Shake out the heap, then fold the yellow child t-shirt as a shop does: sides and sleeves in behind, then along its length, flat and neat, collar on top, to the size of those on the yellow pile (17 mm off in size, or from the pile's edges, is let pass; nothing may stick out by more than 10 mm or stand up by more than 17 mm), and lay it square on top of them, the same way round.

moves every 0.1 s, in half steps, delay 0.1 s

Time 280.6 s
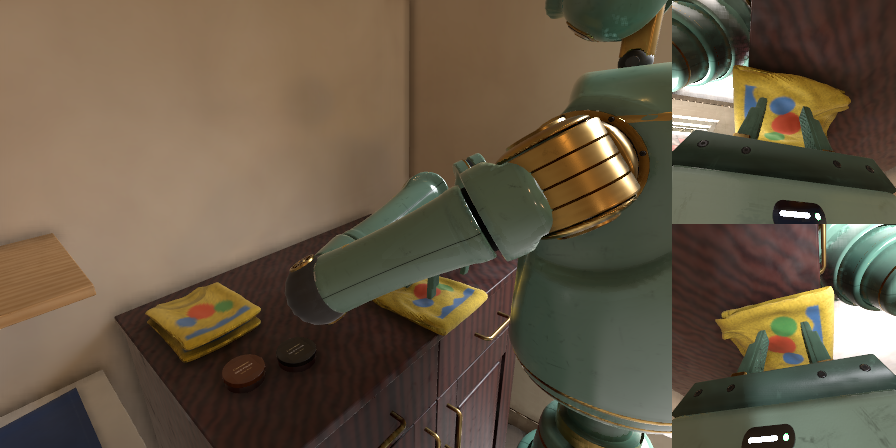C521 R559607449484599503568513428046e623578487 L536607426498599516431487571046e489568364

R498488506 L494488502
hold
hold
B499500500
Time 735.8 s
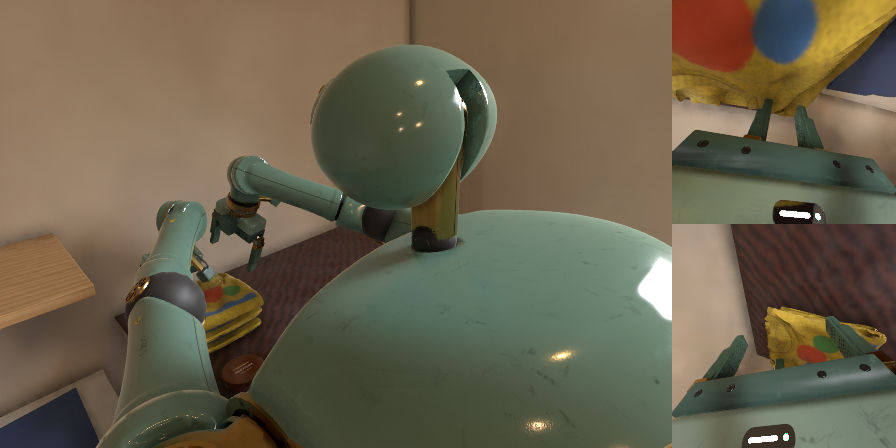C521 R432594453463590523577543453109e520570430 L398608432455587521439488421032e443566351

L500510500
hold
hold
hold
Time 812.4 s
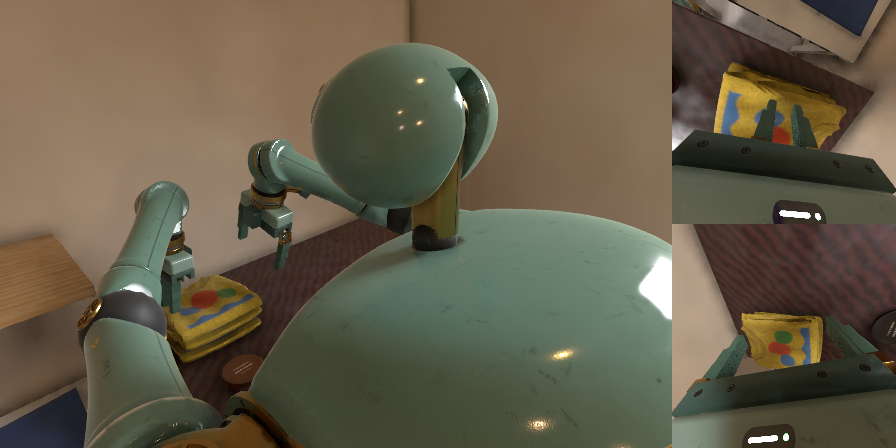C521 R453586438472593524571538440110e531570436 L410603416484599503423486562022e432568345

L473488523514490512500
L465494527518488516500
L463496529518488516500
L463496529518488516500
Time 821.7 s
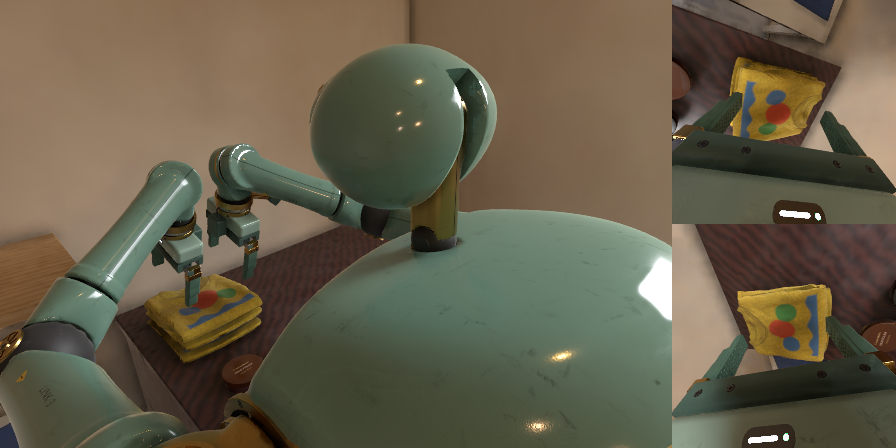C521 R438586430473593525569537438110e518567429 L417587410469591528432459561110e418569332

R489508524502498504460 L484506514502496502460
R475516549506496508460 L467512531504494504460
R469522561506494508460 L459518539504494506460
R469520561506494508460 L457518539504492506460
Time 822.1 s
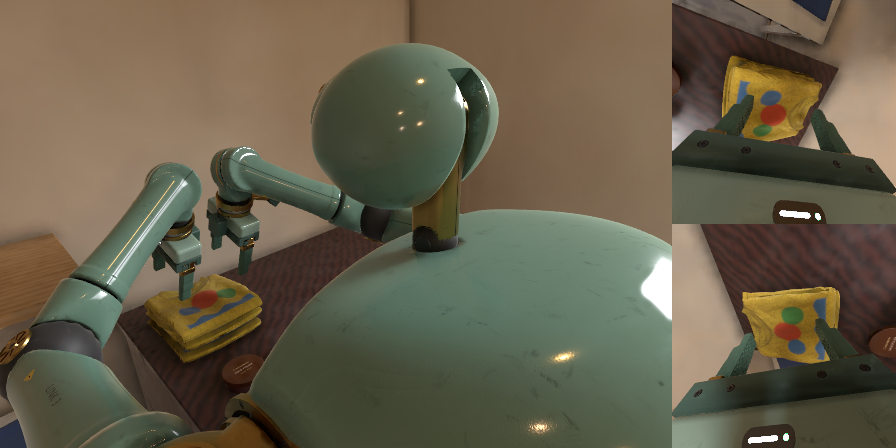C521 R437587433471592526569539439084e517569428 L415588411468591528432458560081e419570333

R469518559508496508460 L459516537506492508460
R469518561508496510469 L461514537506494508470
R469520561508496510500 L459516539506494508500
R469518559506496510500 L461516539506492506500
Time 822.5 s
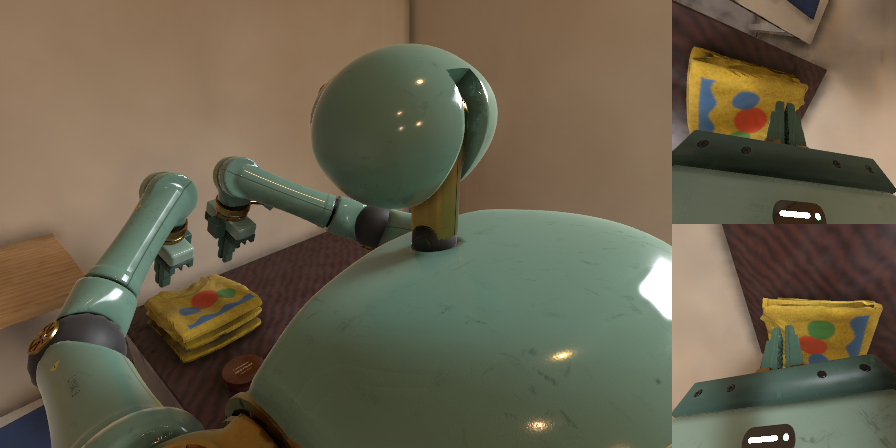C521 R429592448465589529569545444000e515572426 L405592421463588528430453554000e424570338

R475518545506498508500 L469516529506494506500
R483518530506500506500 L476516517504496506500
R487522522506502506500 L482518512504496506500
R487522524506502506500 L484518512504494506500
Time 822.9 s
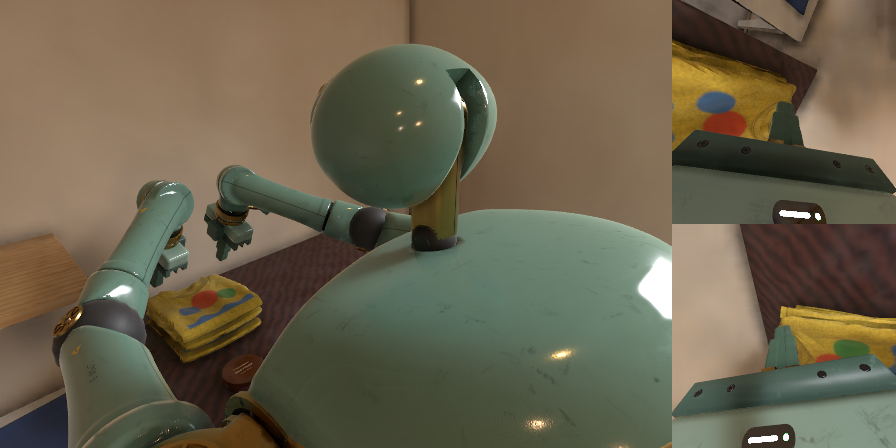C521 R424597457460586531568551447000e513573424 L399596427458586529430449550000e428569341

R487522524504502506500 L484520512504494504500
R487522522504502506500 L484520512504496504500
R486522520504502506500 L482520512504496504500
R486522520504502506500 L484518510502496504500
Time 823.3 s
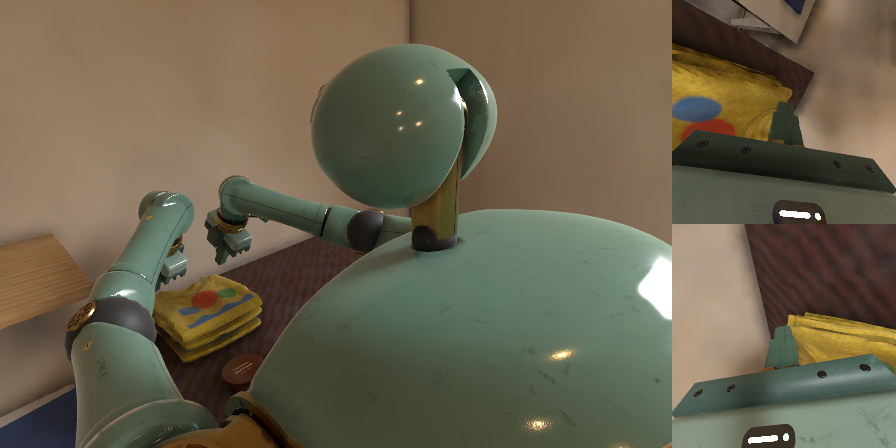C521 R421602463458584535565555447000e512574423 L395600430455584529429446546000e430569343

R492516514 L492512506502498504500
R498512504502502502500 L498510502
R500508498 L500510498
R500508498 L500508498
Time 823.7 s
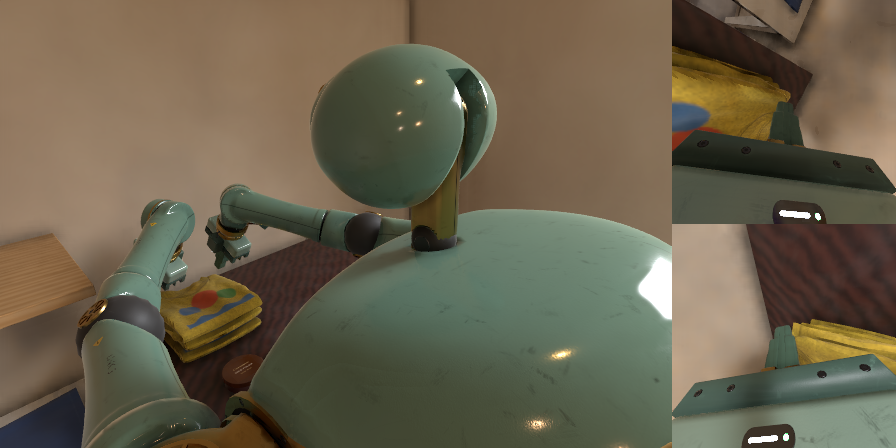C521 R419606466456582537563557447000e511575422 L393604431452583530430444544000e432570344

R500510500 L500508500
R500510498 L500508500
R496506496 L502510498
R494502492 L502512498
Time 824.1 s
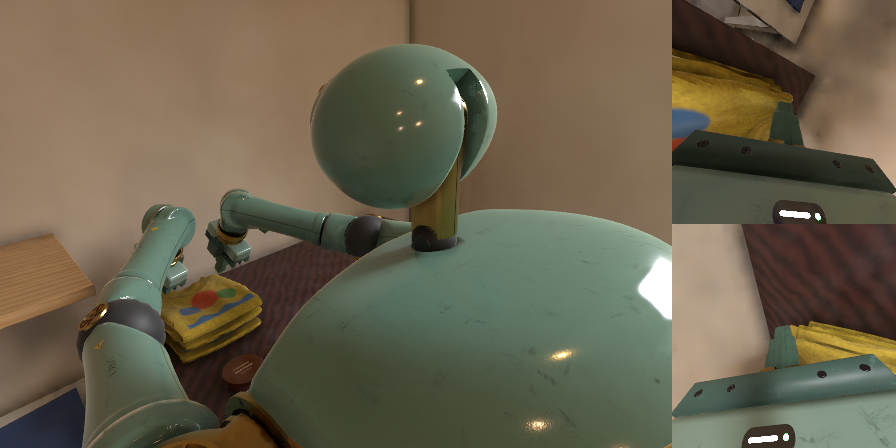C521 R419608465456582537563557447000e511576422 L393606431452583530430444544000e432571344

R492500490 L500514498
R494500492 L502512500
R496502496 L502508500
R500506498 L502506500
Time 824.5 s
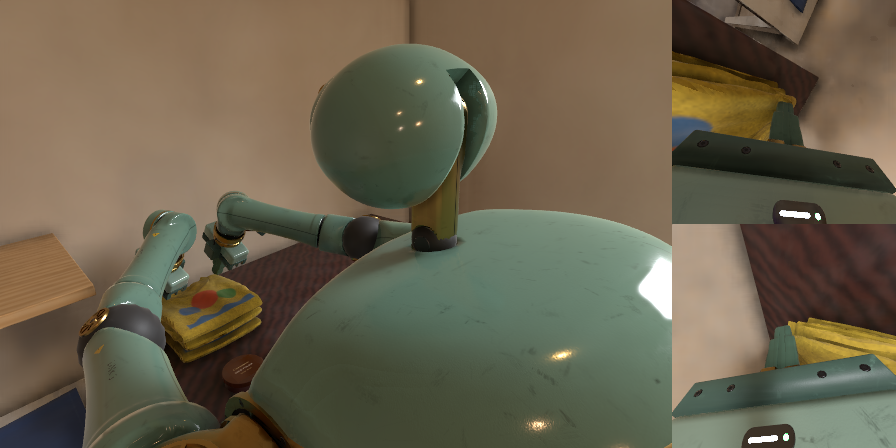C521 R417609464456582537563557447000e509576420 L393609431452583530430444544000e432572344

R502508498 L500504498
R502508498 L500504498
R500508498 L500504498
R500508500 L500504500
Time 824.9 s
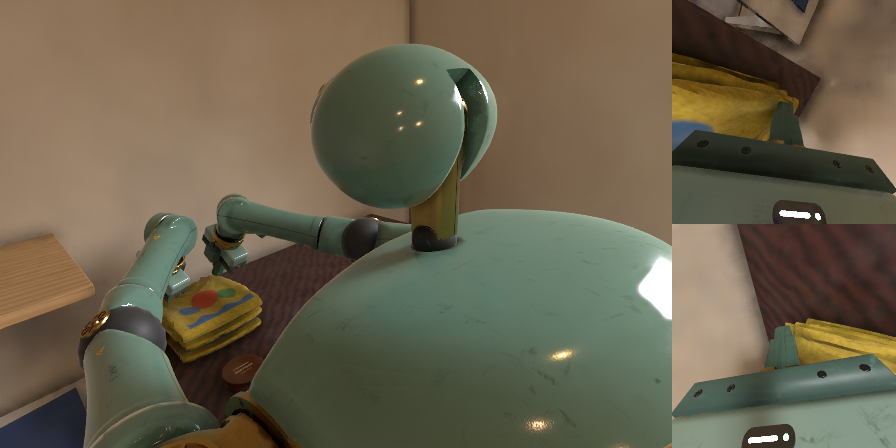C521 R417610464456582537563558447000e510576420 L393610431452583530430444544000e432573344

hold
L502502498
R500500498
hold
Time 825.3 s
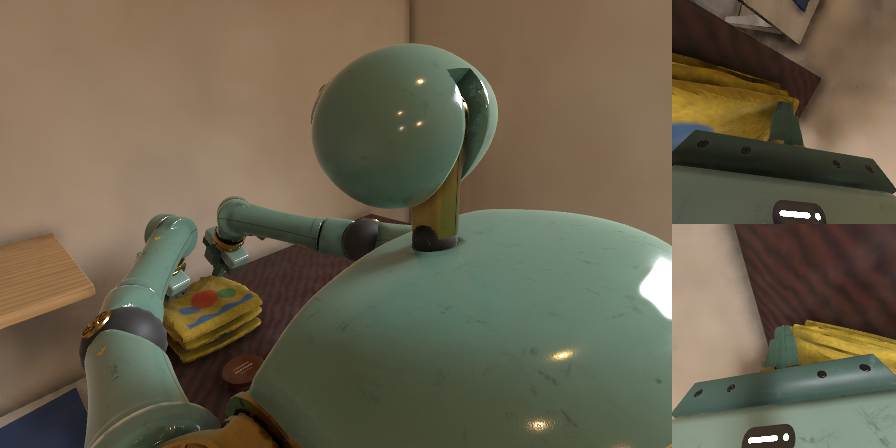C521 R417612464456582537563558447000e509577420 L393611431452582530430443544000e432573344

hold
L500502500
hold
R502500498 L500504498
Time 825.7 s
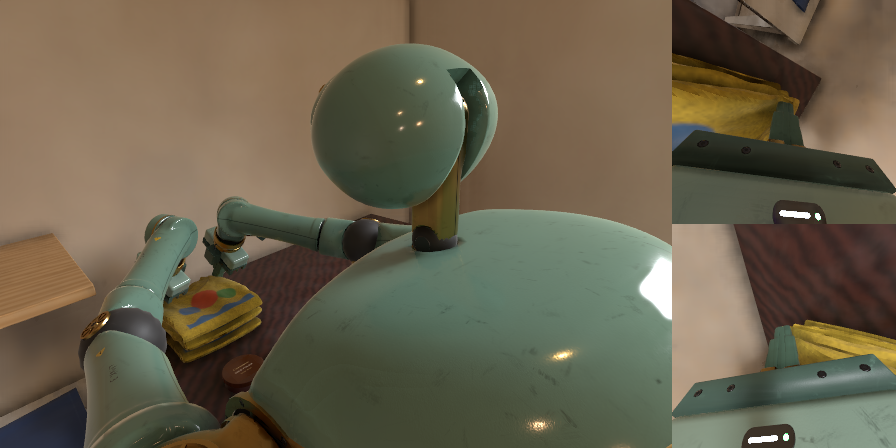C521 R417612464456582537563558447000e509577420 L393611431452582530430443544000e432573344

hold
R498500496 L500504498
R496500496
R496500494
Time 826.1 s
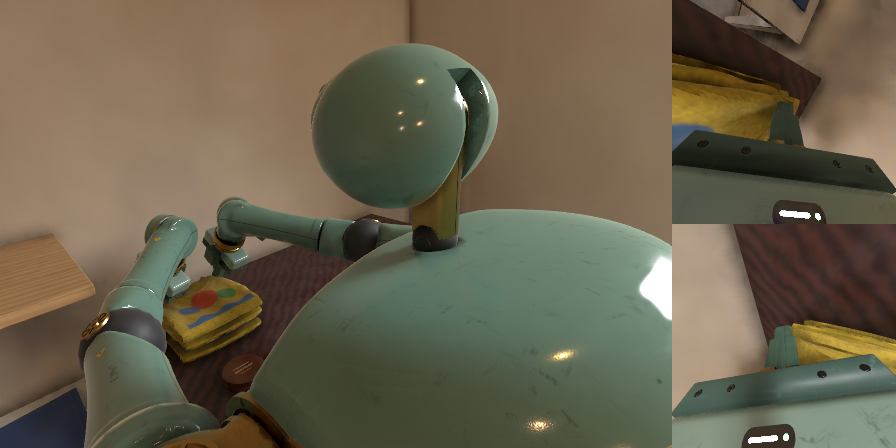C521 R417612463456582537563558447000e510577420 L393611431452582530430443544000e432574344

R496500494
R494500494
R494500494
R494500494
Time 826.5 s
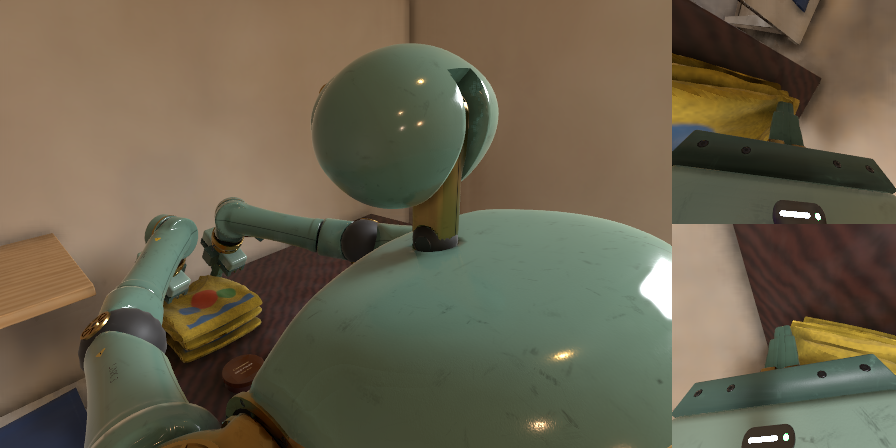C521 R416612462456582537563558447000e509577419 L393611431452582530430443544000e432574344

R496500494
R496500494
R496500496
R496500496
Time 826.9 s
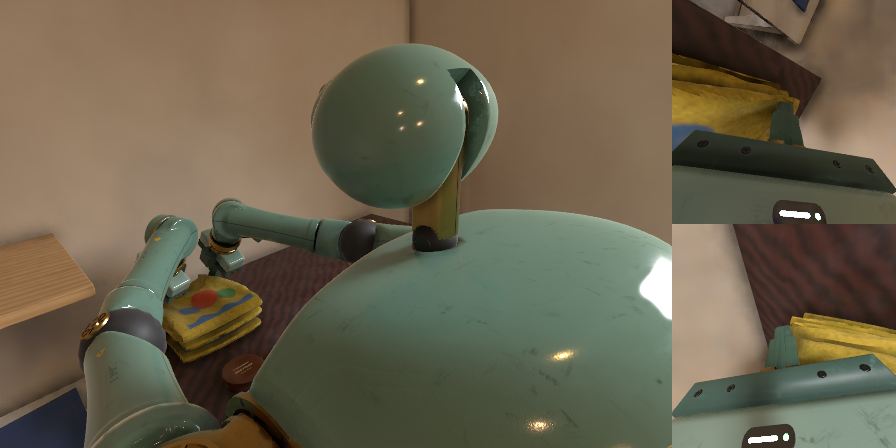C521 R415612461456582537563558447000e508577418 L393611431452582530430443544000e432574344

R496500494
hold
R498500498
hold
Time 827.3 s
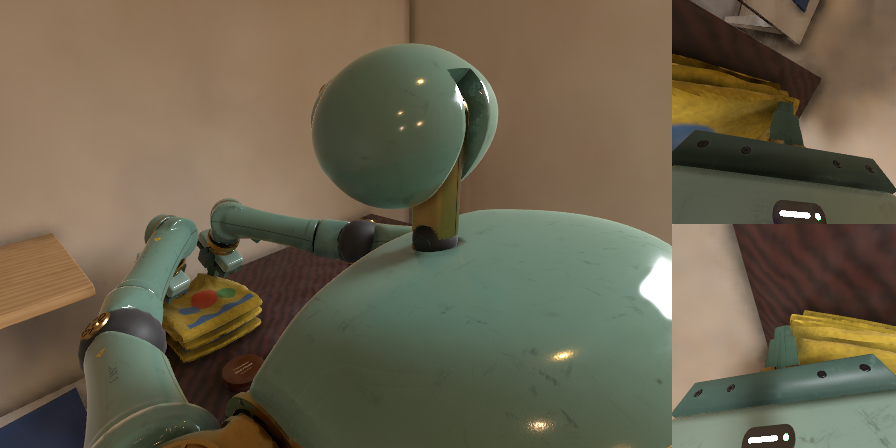C521 R415612461456582537563558447000e507576418 L393611431452582530430443544000e432574344

hold
R500496500 L500500500
R500490500 L500494500
R500488500 L500490498
R500488500 L500488498
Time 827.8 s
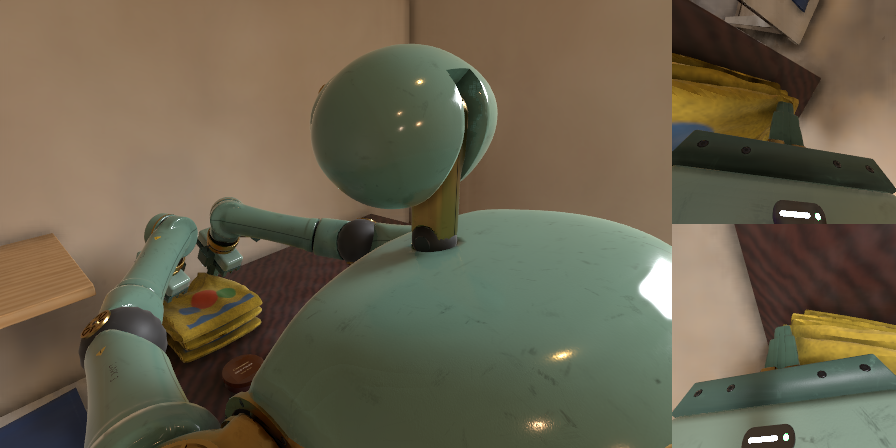C521 R415611461456582537563557447000e507576418 L393610431452583530430444544000e432573344

R500486500 L500486498
R500486500 L502486500
R502480500 L504480498
R506472498 L504474496500500498500
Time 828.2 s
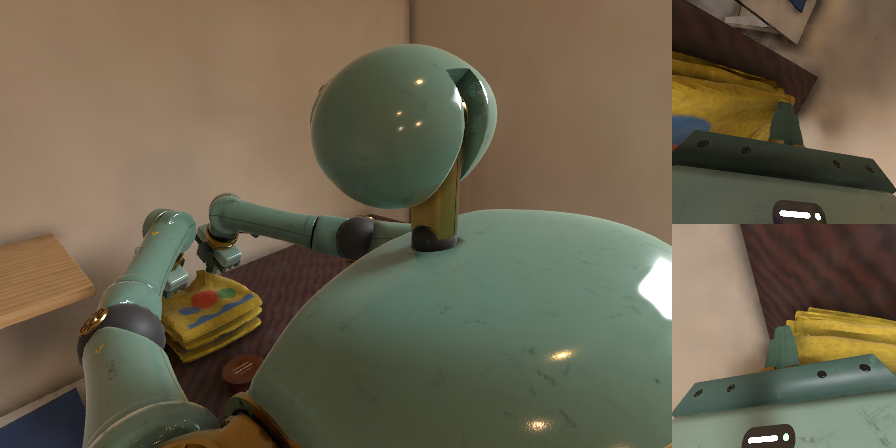C521 R414608461456582537563557447000e507575418 L393607431452583530430444544000e432572344

R508468496 L504472496
R506468496 L504472496498500498500
R506470498 L504472496
R506470498 L504474496
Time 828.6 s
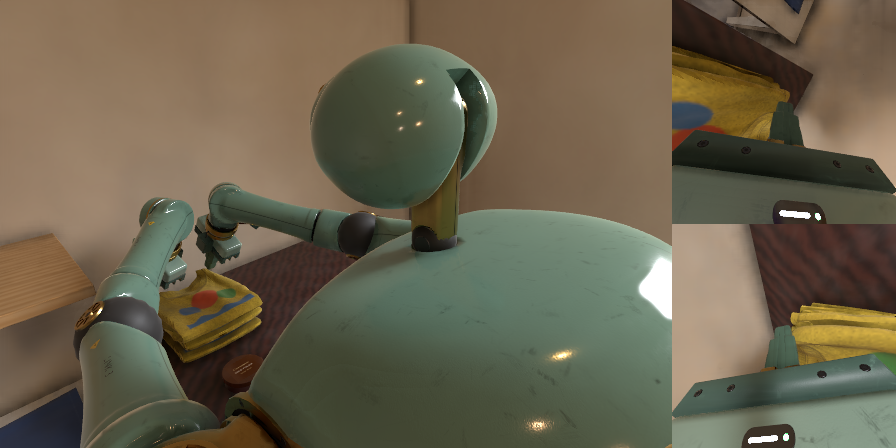C521 R415602460456582537563558447000e507573419 L393602431453583529429445544000e431570344

R504480498 L504484496
L502492498
hold
hold
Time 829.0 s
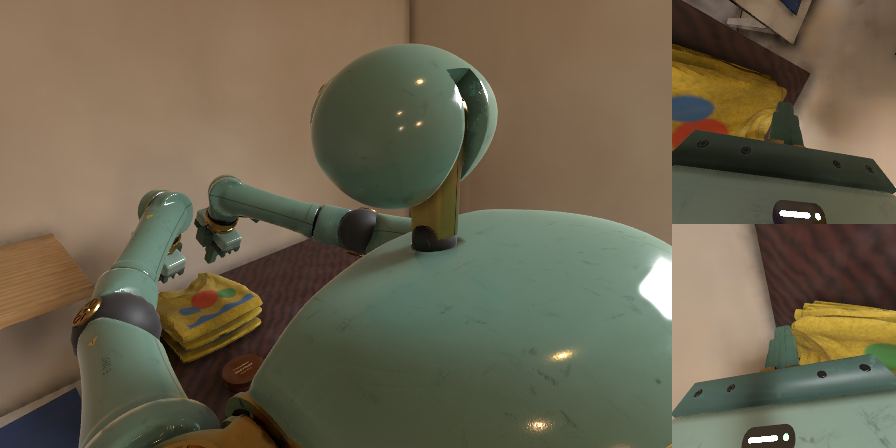C521 R416599460456582537563558447000e508571419 L394599430453584529429445544000e431568344

R516490480498500496540 L518490486498502496540
R531482459494500494540 L531482473496506494540
R539478449494502492540 L539480465496508494540
R537480451494502492540 L539480465496508494540
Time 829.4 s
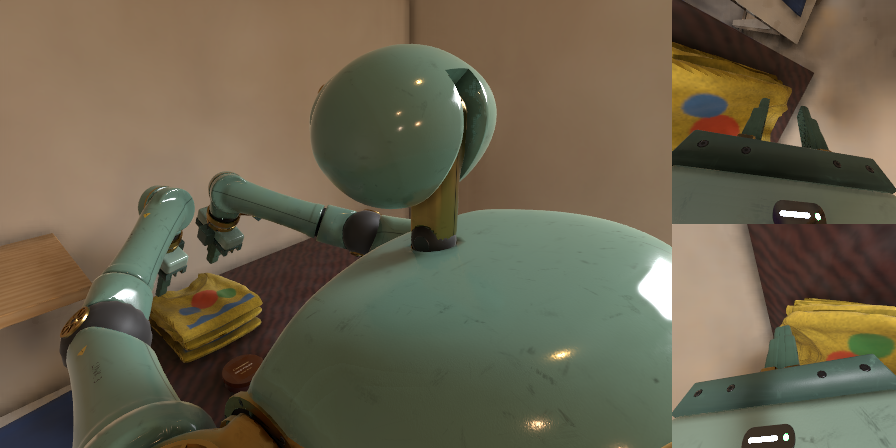C521 R420597455458584535564555446000e510573421 L398597427456585529429447547053e429570342

R535480451492502490540 L537480465494508494540e477508479
R537478451492502490540e512496512 L537480465494508494529
R537478451492502490540 L539480465494508494500
R539478451492502490539 L539480465494508494500
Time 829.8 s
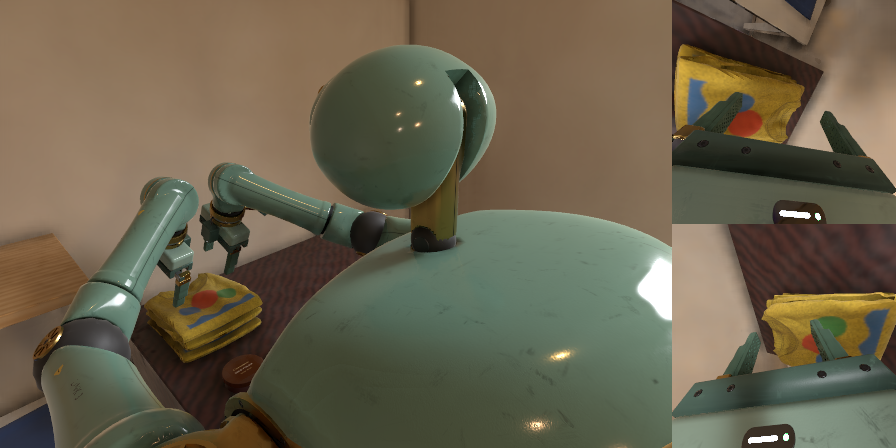C521 R427593445464588532566548443081e513575424 L406593420461587529430451553109e424573337

R537478451492502490500 L539480465494508492500
R537480451494500492500 L537480465496506492500
R537480451494500492500 L539480465496508494500
R535480453492502490500 L537482467494508494500
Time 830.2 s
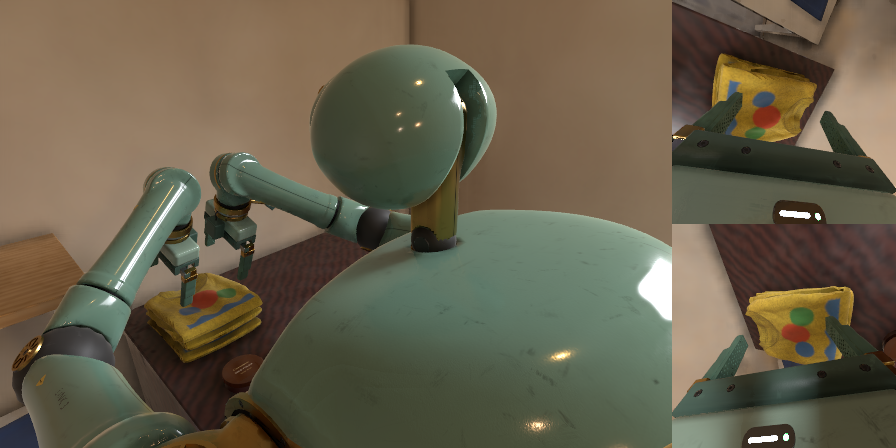C521 R435589435469591528568542440109e515573426 L413589413467590529431456558109e421573334

R523486469 L524488479
hold
R502500498 L502500498
hold
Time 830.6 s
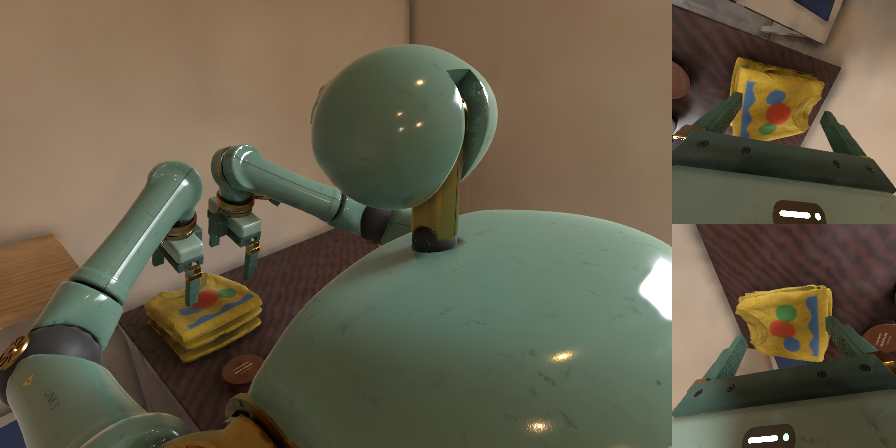C521 R439587430472593525569538438109e517570428 L417587410469591527432459561109e419571332

hold
hold
hold
R482508518504500504460
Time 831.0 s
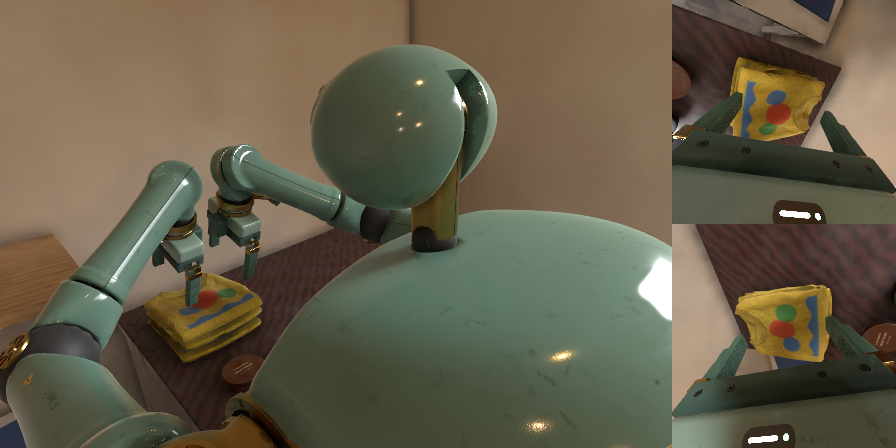C521 R439587430472593525569537438109e517570428 L418587410469591527432459561109e418571332

R463518539506498508460
R455524549506498508460
R455524549508498510460
R455522547510498510460
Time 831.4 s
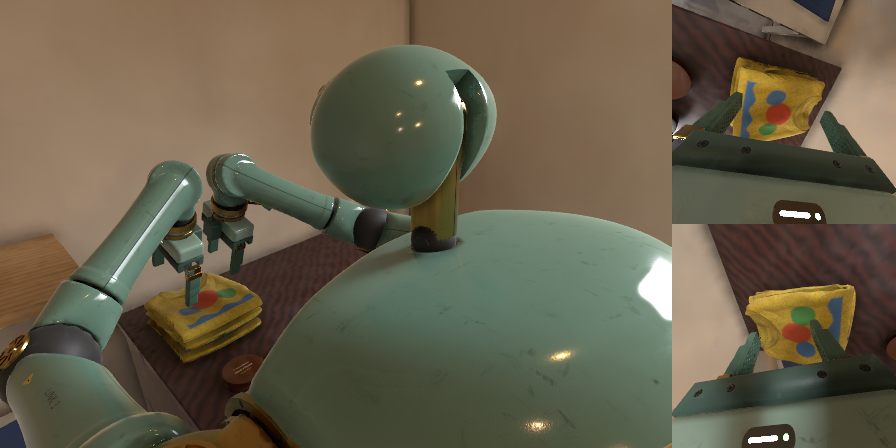C521 R431590438468591528568542440056e514573425 L417587410469591527432459561109e418571332

R455522547508498510460
R455522549508498510500
R455522551510498512500
R455520549510498512500
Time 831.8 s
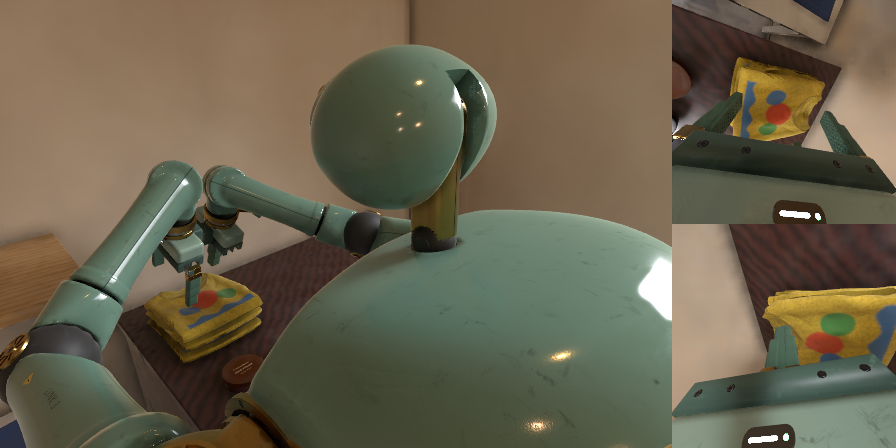C521 R422595448463587532566549443000e510574421 L417587410469591527432459561109e419571332

R457520545508498510500
R469522531506498508500
R484524516
R494526508502500504500
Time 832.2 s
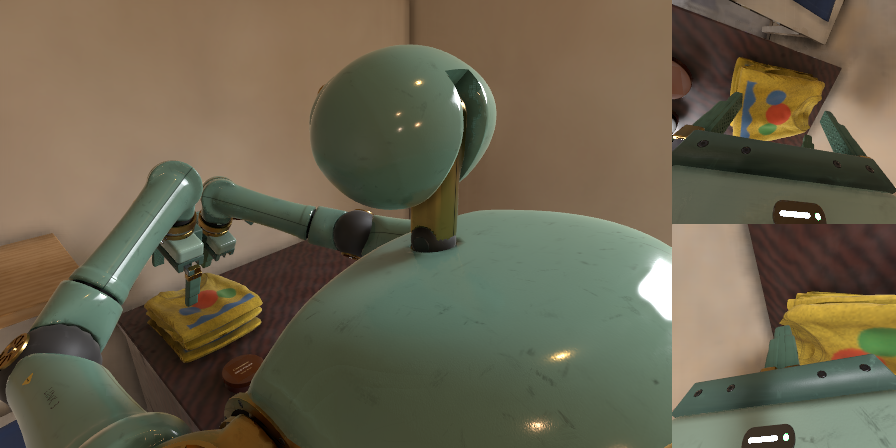C521 R414600456458583536564555447000e506571417 L417587410469591527432459561109e419571332

R496526506
R494526506502500502500
R494526504502500502500
R496520502
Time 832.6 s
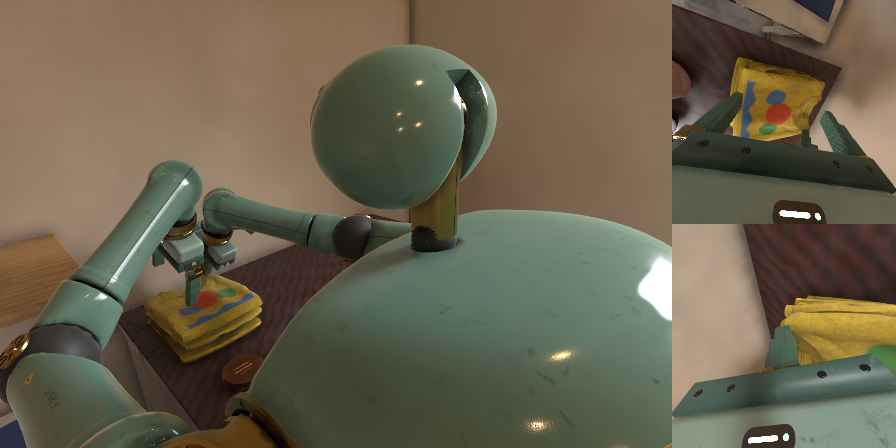C521 R413605457457582536563557447000e505574416 L418587410469591527432459561109e419571332

R500512500
R502506498
R502506498
R500506498
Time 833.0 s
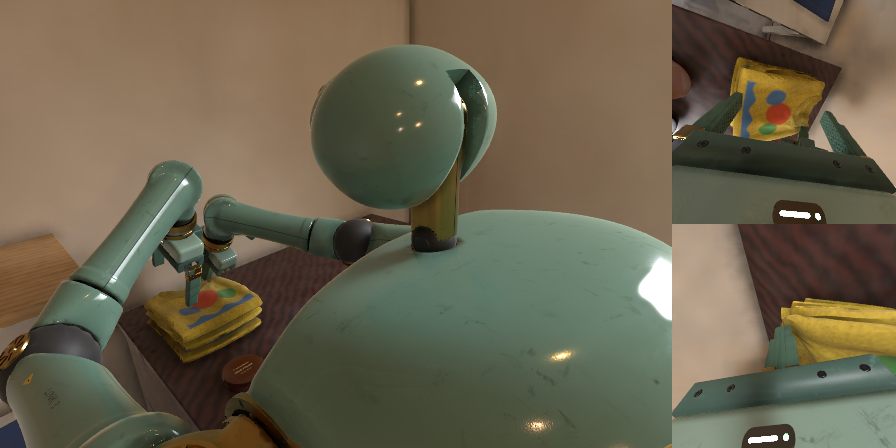C521 R413609458456582537563557447000e505575416 L418587410469591527432459561109e418571332

R500506500
R502492498
R504478498
R504470498
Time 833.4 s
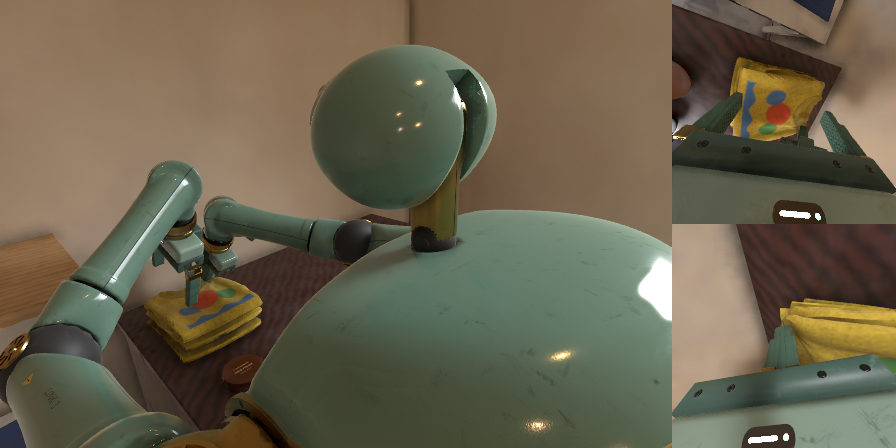C521 R413609457456582537563557447000e505576416 L417587410469591527432459561109e418571332

R504470498498500498500
R502470498
R504472496
R514484490498500496500
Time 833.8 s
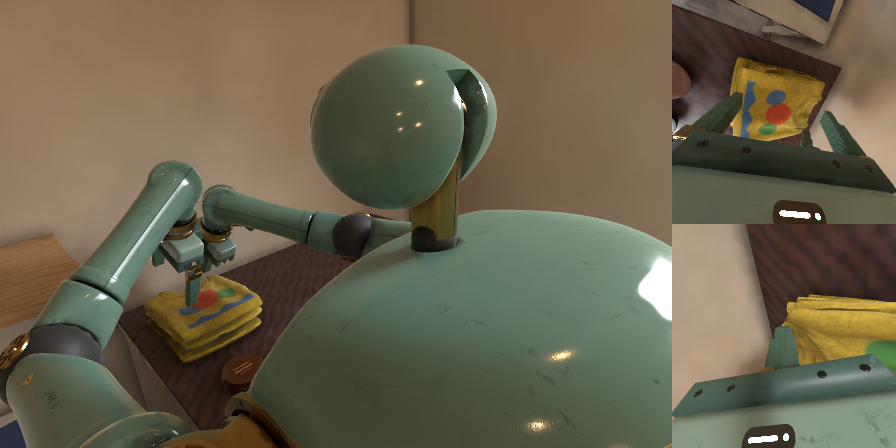C521 R413603457457583536563556447000e505573416 L417587410469591527432459561109e418571332

R524496483496500494500
R528504479496500494500
R526506479496500496500
R518514486
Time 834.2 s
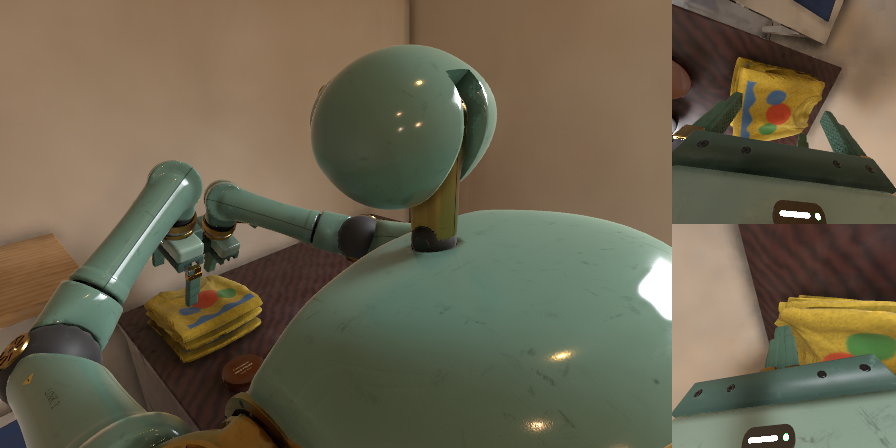C521 R418602454460585534565553446000e508575419 L418587410469591527432459561109e418571332

R510522494498500498500
R504528496
R502526498
R502520498
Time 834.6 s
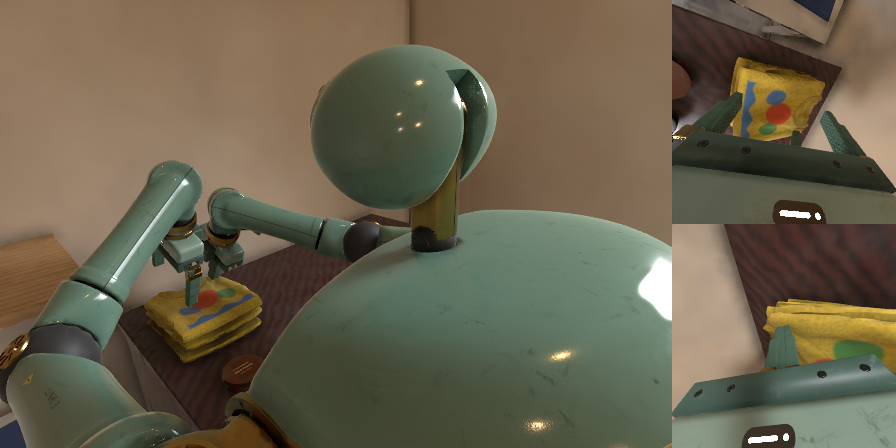C521 R419607452460586533566552445000e510578420 L417587410469591527432459561109e418571332

R502512500
R500508500
R500506498
R502492496
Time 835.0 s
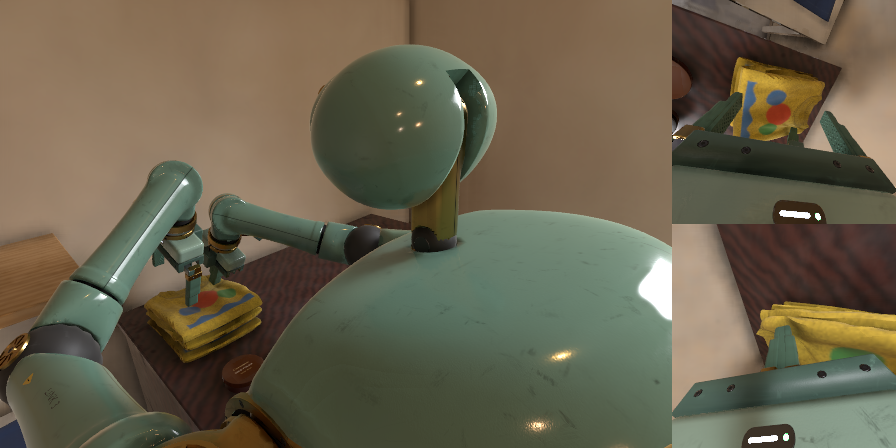C521 R419610452460586533566552445000e510580420 L418587410469591527432459561109e418571332

R504478498
R504470498
R504468496498500498500
R504466496
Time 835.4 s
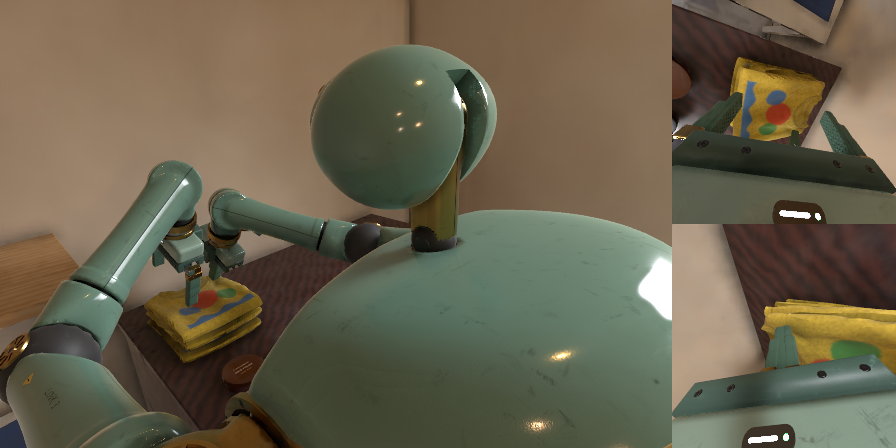C521 R420606452460586533566551445000e510579420 L418587410469591527432459561109e418571332

R504468496
R504468496
R504470496
R502480496
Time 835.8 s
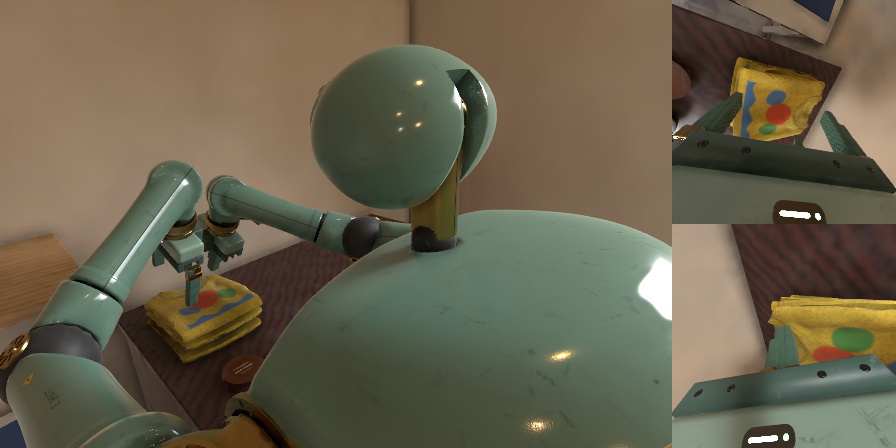C521 R421599451461586532566551445000e509576420 L418587410469591527432459561109e418571332

hold
hold
hold
R518488480498502496540e508496508
R535476459494502492540
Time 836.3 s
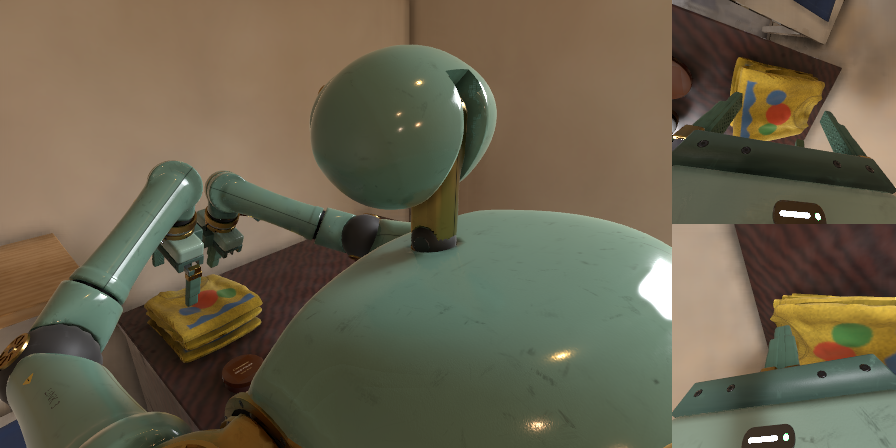C521 R421598451461586532566550445000e509575420 L418587410469591527432459561109e419571332

R545470449494502492540
R545474449494502492540
R545474451494504492540
R543474449492504492536
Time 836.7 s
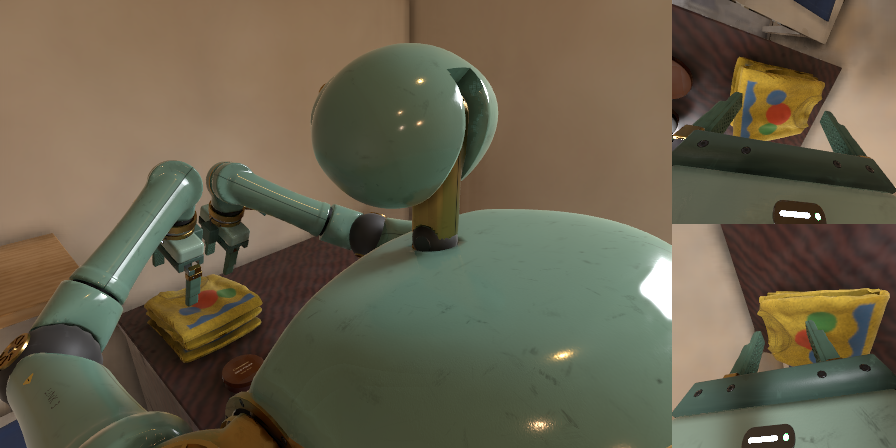C521 R429593442466589530568545442074e513575423 L418587410469591527432459561109e419571332

R545472449492502490500
R543474451494502490500
R527484469
hold
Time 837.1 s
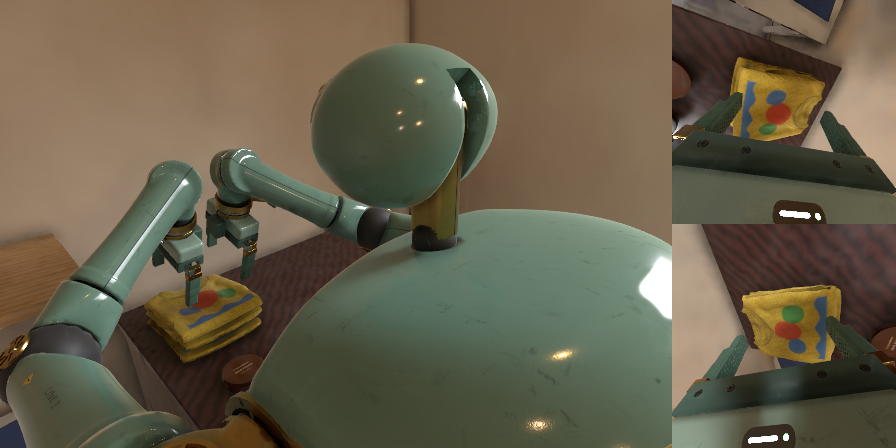C521 R437587432471592526569539439110e516573426 L418587410469591527432459561109e419571332

R502498498498500498500
hold
hold
R514488484 L516486486
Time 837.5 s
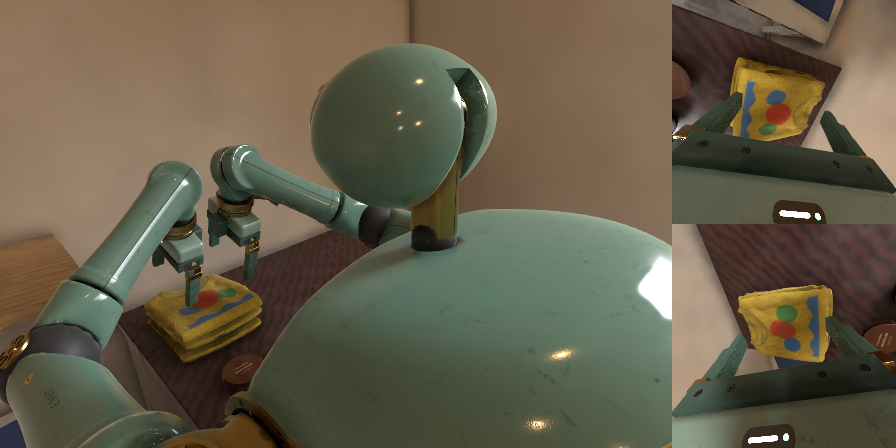C521 R439586430472593525569537438110e516571427 L417587410469591527432459561109e419571332

R527476469 L527476471
R535468463 L535468463e475454477
R535470463 L535470463e477450477
R535472465 L535472463
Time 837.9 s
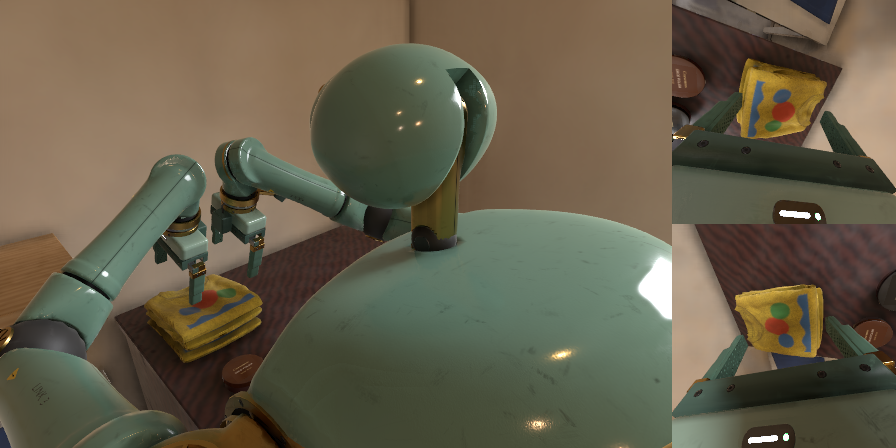C521 R443583425472593526569538438110e519567429 L422583405469591528432458561109e416566329

R533474467e524450515 L533474467
R521482477e518462510 L521482477
L510492490
hold
